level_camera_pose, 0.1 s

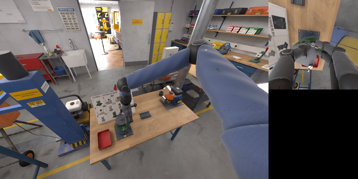R -58 672 423, 0 100 0, 40 0 -92, 12, tips 0 -18 177, 15 16 178, -15 17 178. Base. Camera 883, 0 63 77, 100 0 0
R485668356500600500540500408012t500500500i500500500m500500500 B500500500

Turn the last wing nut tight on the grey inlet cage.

R485668356500600500528500404012t500501500
